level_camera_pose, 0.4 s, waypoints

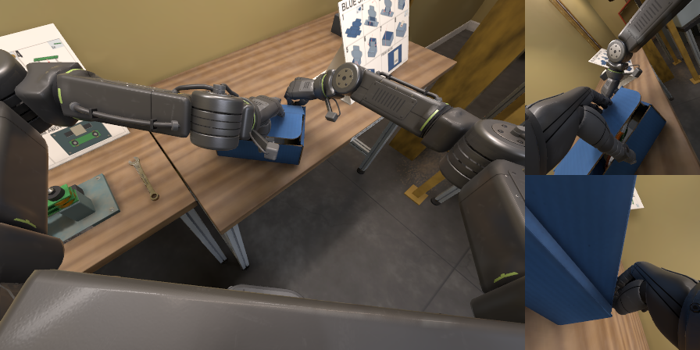R 91 441 536, -11 90 42, -95 -23 23, 0, tips 12 39 102, 21 42 105, 3 40 105, -8 35 51, -18 34 46. L 19 346 337, 14 96 25, -47 29 -83, 81, tips 13 8 104, 17 -88 105, 3 -90 105, -11 -85 102, -23 -84 88. Base. Head 6 57. Camera 509, 0 84 54, 100 0 0
R523610384489590542405477523000t500500500i500500500m500500500r500500500l500500500 L505586334514596525453529417081t500500500i500500500m500500500r500500500l500500500 B500500500 E500500

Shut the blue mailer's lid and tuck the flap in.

Rt499499500i500499500m500502501 L504569338518593531454536419080t499499501i501503501m501504500r500499500l500499500
